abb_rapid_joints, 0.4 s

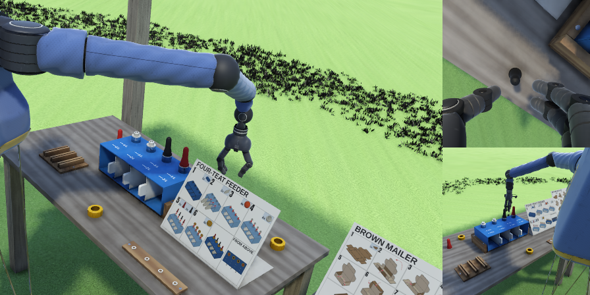R joints 88 63 -114 70 -66 8 3, 751 -732 145, -1 1 -100, -11 99 1, 48, tips 0 -36 177, 15 35 178, -15 34 178. Torso joints 881. Base. Camera -1003 -1114 1093, 88 22 -43, 31 -94 14
MoveAbsJ [88.0,62.8,-113.9,70.2,-65.6,7.9,2.8], vmax, fine, tool0;
g_MoveTo 48.4;
Set_thumb [0.0,-36.3,176.7];
Set_index [15.2,34.7,178.0];
Set_middle [-15.2,34.5,178.1];
Set_torso [881.1];
Set_base [0.0,0.0,0.0];

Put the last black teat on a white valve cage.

MoveAbsJ [85.7,61.8,-114.8,68.6,-62.1,7.9,2.9], vmax, fine, tool0;
g_MoveTo 48.6;
Set_thumb [0.0,-36.1,176.7];
Set_index [15.2,34.8,177.9];
Set_middle [-15.2,34.2,178.0];
Set_torso [887.1];
